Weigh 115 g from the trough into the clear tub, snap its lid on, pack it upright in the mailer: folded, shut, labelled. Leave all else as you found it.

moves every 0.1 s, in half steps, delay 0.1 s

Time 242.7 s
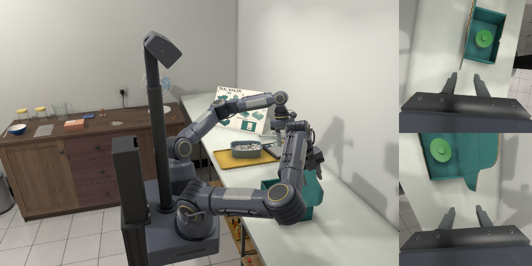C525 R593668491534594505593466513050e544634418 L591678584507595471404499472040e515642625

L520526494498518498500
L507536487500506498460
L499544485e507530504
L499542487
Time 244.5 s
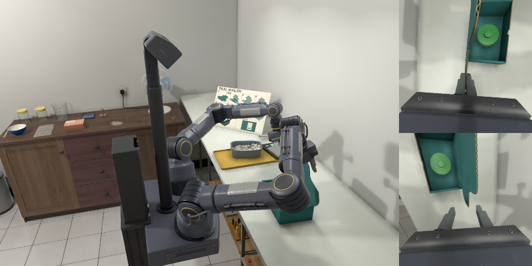C525 R593669505536593505592463514050e550633429 L592690580521594471403517485001e510650631

R479500596e530496585 L491500496
R473500592e526498584
R467504585e520498576
R454514559e511500552 L498498500
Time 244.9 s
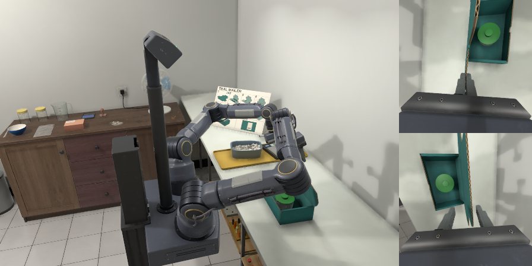C525 R588670528537593505592463514050e557632447 L590691580529592473404526485001e505649634

R443524536e508504530
R444540512e506512508
R451556499e509520498
R466574495e512532492
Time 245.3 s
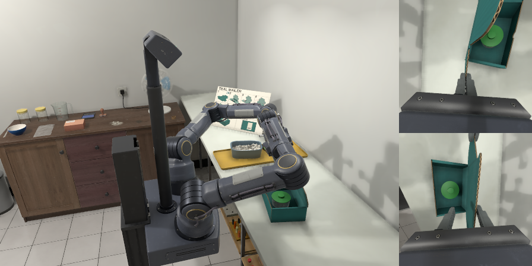C525 R578676535539592505591461513050e559632454 L589691580529591472405526486001e505650635

R483582494e513538495
R501582496e515542497 L502494498502496502500
R516572500e515542499
R515562499 L501490496
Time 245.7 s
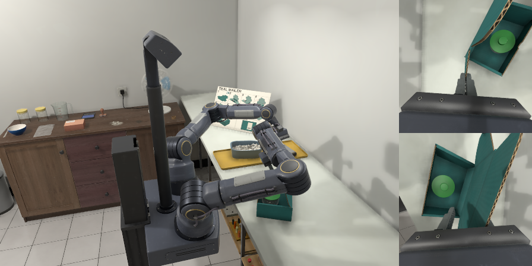C525 R576686535540591506590459513051e561637454 L589692580529592473404526487002e505650635

R505554497
R480528489
R455500480
R450464468e488482471
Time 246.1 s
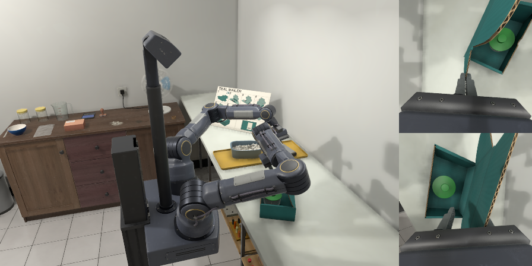C525 R575687534541591504590458512051e561637454 L589692580531591473405528488002e505651635

R461436456502494509489e480476452
R501440441508494508500e476490423
R532460431514494509500e476512405
R550476425516494510500e477530403
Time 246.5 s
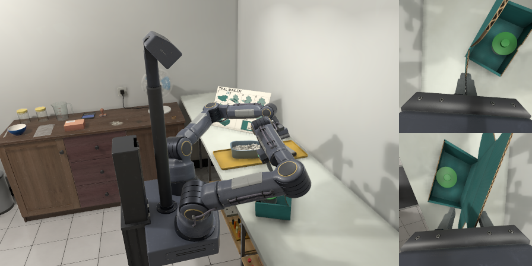C525 R572677524536593508592463514050e557632445 L589691580529592473404526486001e505650634

R552480425515496507500e475534412
R553484428515496507500e472536422
R554492432514494509500e476542433
R557508439514494509500e481546447
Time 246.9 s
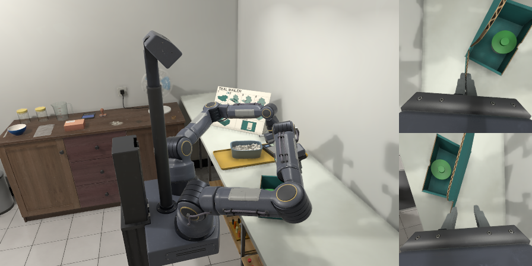C525 R583673509529594520594468513040e551639426 L589691580529592474404526486001e506649634

R559522448515494507500e487552458
R560536452515496507500e493562468
R558542460513496507500
R541546481509498504500
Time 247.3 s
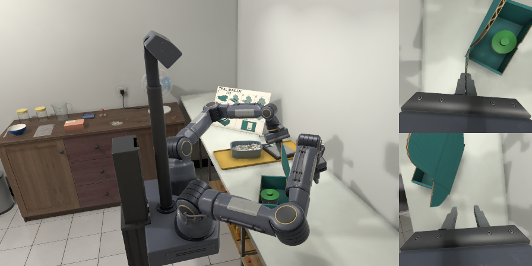C525 R596679498521592532595473514040e548650416 L589690580529592474404526486001e506649634

R520544504504500501460
R509544516500500500500
R504540517
R502526511e508520508
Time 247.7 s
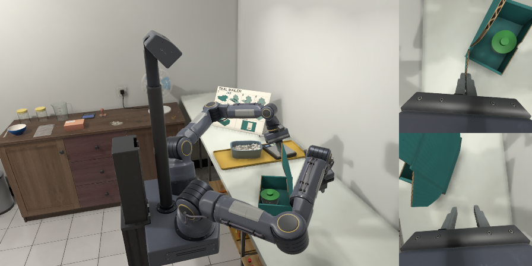C525 R601687498520592534596474514040e549657415 L589691580529592474404526486001e506649634

hold
hold
hold
hold
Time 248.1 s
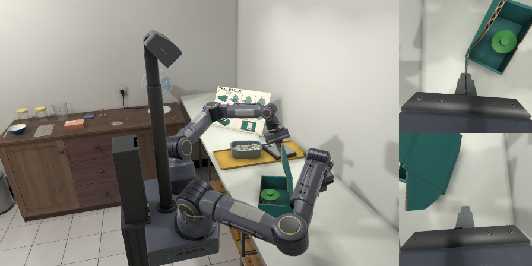C525 R601691500520592534596474514000e550660416 L589691580529592474404526486001e505649634

hold
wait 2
R500498502
hold
R498498500
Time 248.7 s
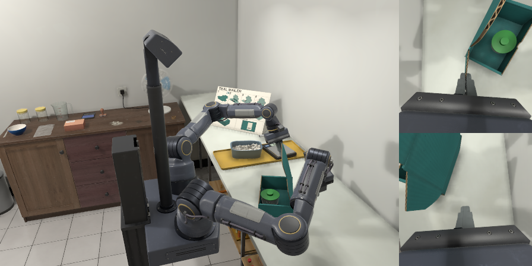C525 R601691500520592534596474514000e550660416 L589691580529592474404526486001e505649634

hold
hold
R476496460498504502540 L498498500498500500535
R452496424495508503500
R438498412495510505500e439494435
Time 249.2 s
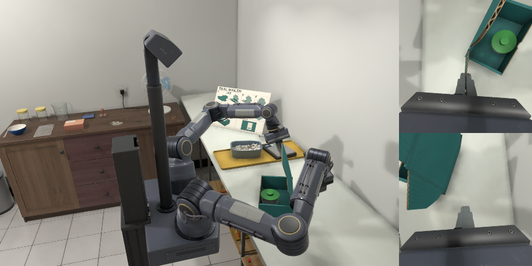C525 R601691499520592534596474514000e548659414 L590691580529592474404526486001e505649634

R431502425492510506500e444498447 L496494499
R421508458490510508500e459492464 L490474508
R410512492490512510500e476484480 L484450515498500500517
R400516517490514510500e489478493 L481450520498494500500
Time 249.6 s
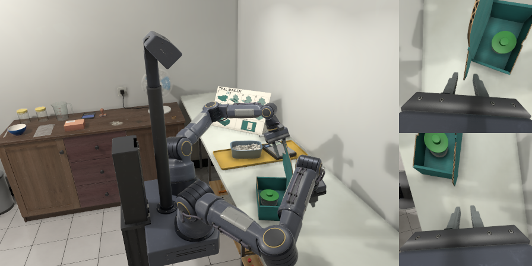C525 R586691482518594527598479507031e536657402 L589688580529592473404526486036e505648634

R395518528490514510500e501474504 L483464523500486502500
R396520534490514510500e513474515 L486478528497476503500
R404518536490516510500e523468526 L486488534495466505500
R420520548490516510500e543470546 L488496536495462505500
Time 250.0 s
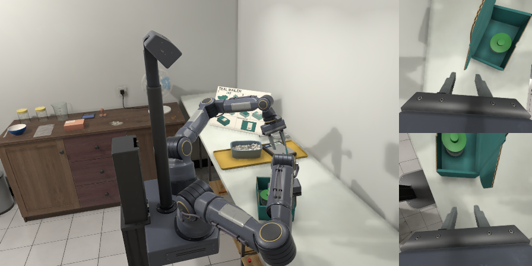C525 R565695487515597518599486498040e535652402 L586680585530592475406524476046e500643636

R441520563490514510500 L487500532497462505500
R466524580492512510500 L484504527497462505500
R485524593492512508500e579488612 L481506522495462505500
R494524601492514508500e577500624 L477506513495464505500e478490505
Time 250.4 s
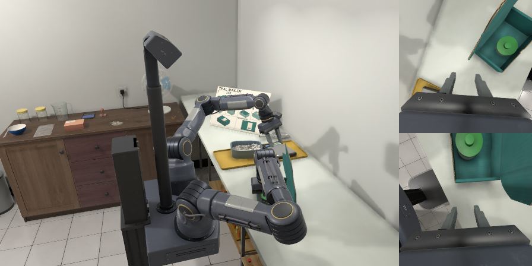C525 R552699497510599510599491490040e547645416 L584680591533592480414520453046e494640638

R498524602492514508500e564506627 L474510506497464505500e481490504
R498522602492512508500e551512630 L470512497497464505500
R497520596492512506500e537512619 L465516492495466505500
R498514563495508503500 L459520489495464505500
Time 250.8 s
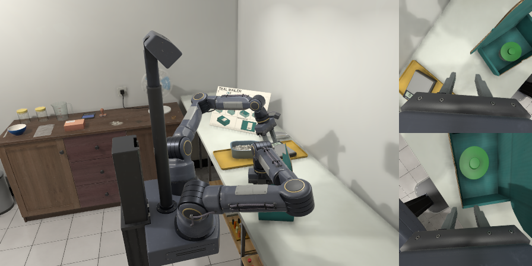C525 R552705521503600502598497479040e561646443 L578683594534593487432515429046e490637639

L460520487497464505500
L459518483497464505500
R499498496 L459520483495464505500
L458522486495462505500e488484497
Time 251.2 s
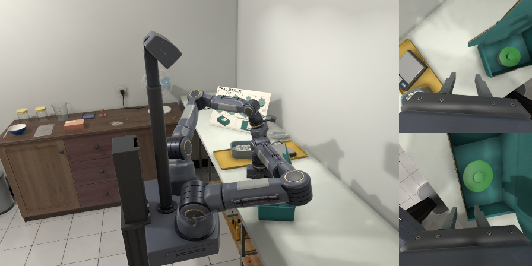C525 R551707529502600499597498476040e563647453 L570687591533594493452510413046e485632638

L462520487495464505500e493488496
L476510490497478503500
hold
hold
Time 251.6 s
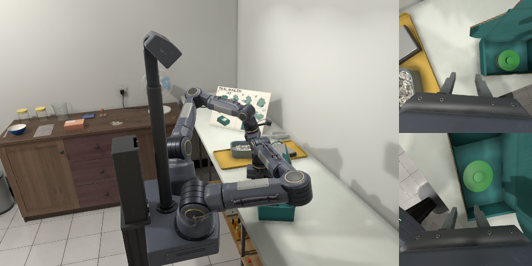C525 R551707529502600499597498476040e563647453 L563691589532595497473506404046e482629638

hold
L498500498500500500500
hold
R499498496
hold
R498500498
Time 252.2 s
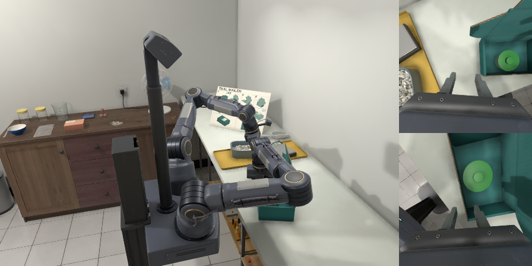C525 R552707529502600499597498476040e563647452 L563692589531595497474506404046e482629638

hold
hold
R490512488498488498500
R482526480499478494500
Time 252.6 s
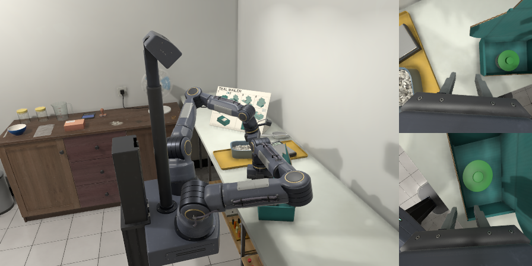C525 R552707529502600499597498476040e563647452 L563692589531595497474506404046e482629638

R485538482499482494500
R494544490500492498460e505528497
R499550496500498500500e507534497
R500548498e506534501
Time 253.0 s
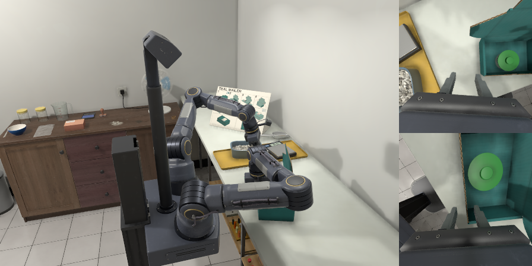C525 R549715526505600499599495487040e564650451 L563691589531595497474506404046e482629638

R498530498
hold
hold
hold
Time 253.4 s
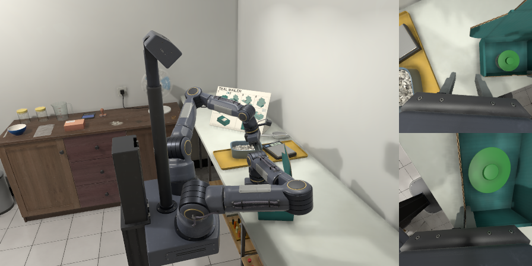C525 R550721526505600499599495487003e564654451 L563692589531595497474506404046e482629638

hold
hold
hold
R515498495500494498500
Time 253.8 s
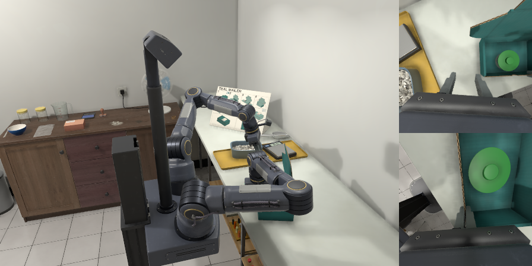C525 R550721526505600499599495487002e564654451 L563692589531595497474506404046e482629638

R529498490500486498500
R538498488500484498500
R536498487500484498500
R536498487500484498500
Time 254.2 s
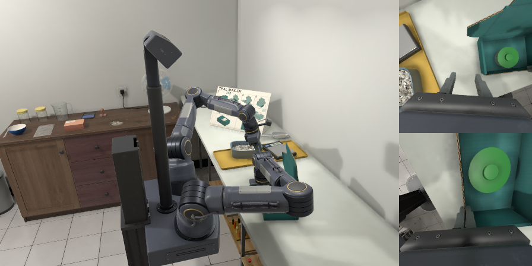C525 R556721524505600500600495496002e564654448 L563691589531595497474506404046e482629638

R536498487500484498500e496508481
R535498489500486498500
R537498490500484498500
R535500489500484498500
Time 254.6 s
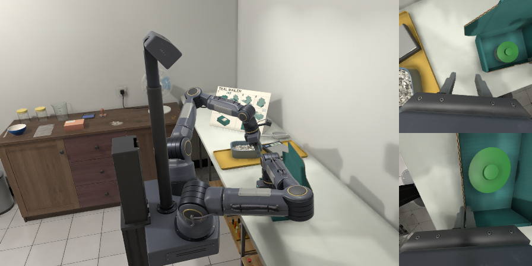C525 R563721522505600500600495508002e563655445 L563692589531595497474506404046e482629638

R535498489500486498500
R537498490500486498500
R535498491500486498528
R520498494
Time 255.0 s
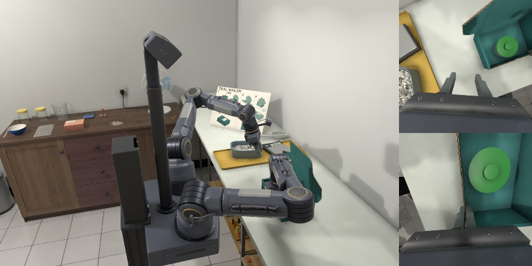C525 R571721520505600501598495519002e562655442 L563692589531595497474506404046e482629638

Re500506498
R500500500500500498500
R498500500
hold
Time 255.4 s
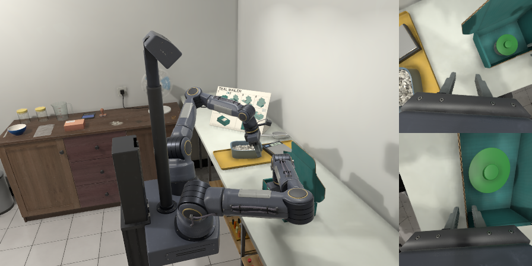C525 R573721520505600501597495522030e562656442 L563691589531595497474506404046e482629638

hold
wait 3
R498494500
R496470499
R497442497500500500520e495472495
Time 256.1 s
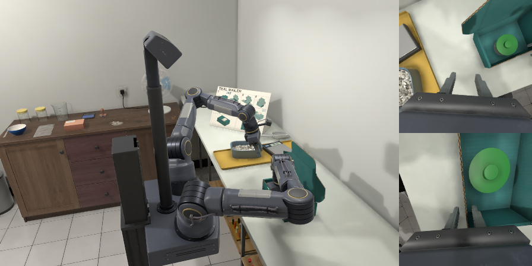C525 R573721520505600501597495522030e562656442 L563692589531595497474506404046e482629638

R501428488501500496500e490466488
R508428473502500492500e483460474 L500500492500498500500
R519432451503500486500e472458451 L513508462499488504500
R532434431504500480500e460462430 L528518430499480506500
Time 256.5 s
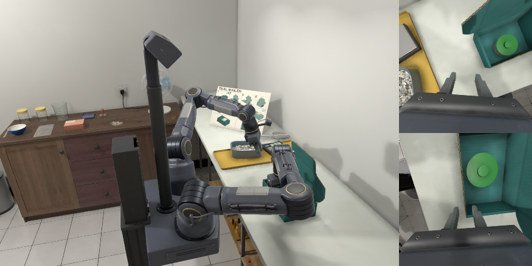C525 R574708518508600502597492522039e560648439 L563692589531595497474506404046e483629638

R539436418505500477500e449464417 L536524412496474507500
R538436420505500477500e445466424 L536524414496472507500
R540432431505500479500e448470437 L534524413496474507500
R543430444504500482500e457476454 L534526413496474507500
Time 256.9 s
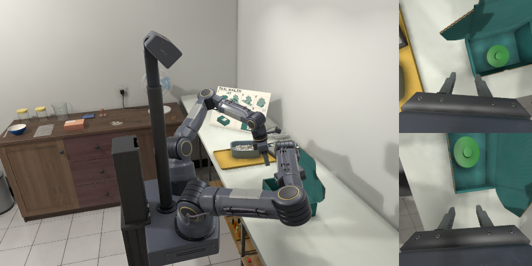C525 R581694502524597505595476521050e550640423 L570696573526596500491503400046e501630629

R553424465503500486500e475476482 L536526412496472507500
R560422487502500492500e497476512 L536526414496472507500
R564418506e515476534 L534526413497474505500
R559424513e521478544 L530522421497476505500
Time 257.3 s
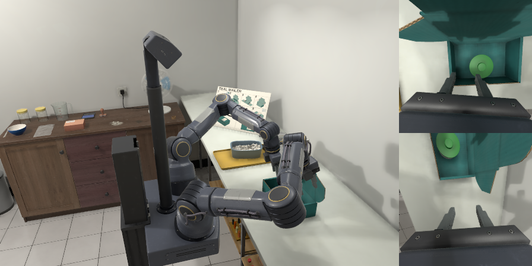C525 R593679494533594508592466520050e544635418 L578702554520598503511501401046e520634615

R537448510e515486532 L518514449499484504500
L506504483
R498498502
hold
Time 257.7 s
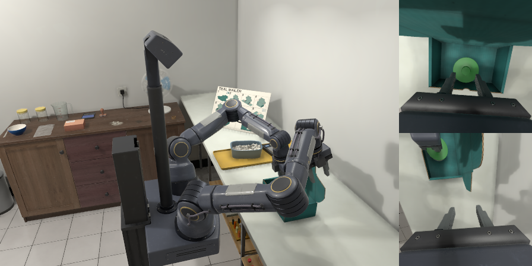C525 R601668496533594508592466520050e547632424 L583706543516599505523501403046e529637604

hold
hold
R498500502
R497500503
hold
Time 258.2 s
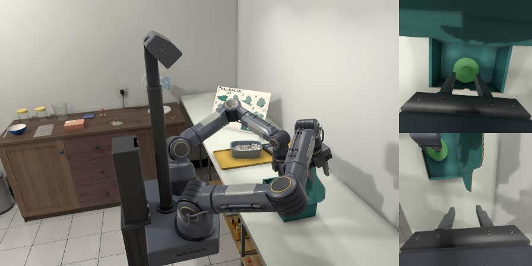C525 R601668496533594508592466520050e547632424 L583706543517598504522500402046e529636605

hold
hold
L498524500
L500550498
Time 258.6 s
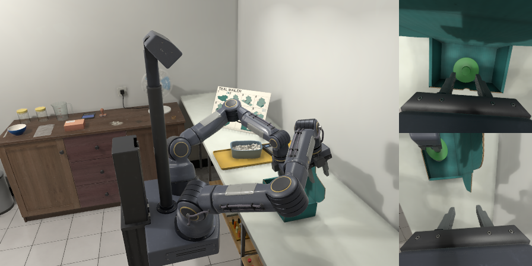C525 R601669496533594508592466520050e547632424 L583706543517598504522500402046e529636605

L500558498e512536501
L500548500498500500497
L498540502
L498532502
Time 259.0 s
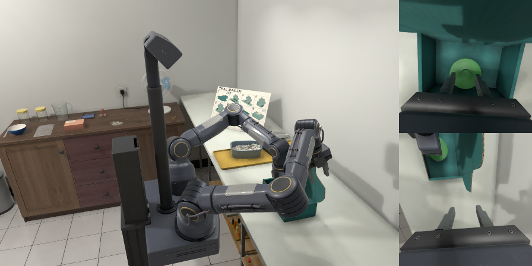C525 R601669496533594508592466520050e547632424 L583717543517599504522500402046e531642605

L498518500
L498506502500500500497
hold
L498498502500500500497
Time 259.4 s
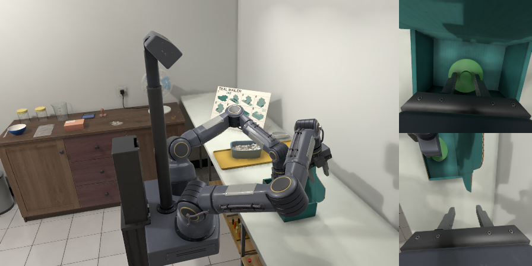C525 R601668496533594508592466520050e547632424 L583721543517599504522500402040e531644605

hold
L498498500500500500497
hold
L498498500500500500497
